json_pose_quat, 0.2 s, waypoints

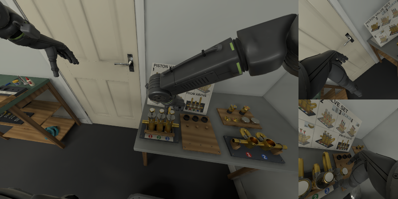R 473 -41 189, 0 0 -100, 64 -77 0, 33, tips 12 8 105, 12 71 105, 6 37 62, -9 34 55, -18 33 49. L 446 369 385, 0 0 -100, -100 0 0, 81, tips 13 10 103, 18 -89 104, 3 -90 105, -11 -90 102, -24 -88 86. Base. Camera 135 15 563, 72 11 -68, 15 -99 0
{"right": {"position": [0.473, -0.041, 0.189], "rotation": [0.001, 0.940, 0.341, 0.001], "gripper": 0.033, "thumb": [0.012, 0.008, 0.105], "index": [0.012, 0.071, 0.105], "middle": [0.006, 0.037, 0.062], "ring": [-0.009, 0.034, 0.055], "little": [-0.018, 0.033, 0.049]}, "left": {"position": [0.446, 0.369, 0.385], "rotation": [0.001, 0.707, -0.707, 0.000], "gripper": 0.081, "thumb": [0.013, 0.010, 0.103], "index": [0.018, -0.089, 0.104], "middle": [0.003, -0.090, 0.105], "ring": [-0.011, -0.090, 0.102], "little": [-0.024, -0.088, 0.086]}, "base": [0.000, 0.000, 0.000]}

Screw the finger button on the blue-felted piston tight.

{"right": {"position": [0.466, -0.048, 0.220], "rotation": [0.001, 0.908, 0.420, 0.001], "thumb": [0.013, 0.007, 0.105], "index": [0.013, 0.071, 0.105], "ring": [-0.009, 0.034, 0.054]}, "left": {"position": [0.445, 0.369, 0.386]}}
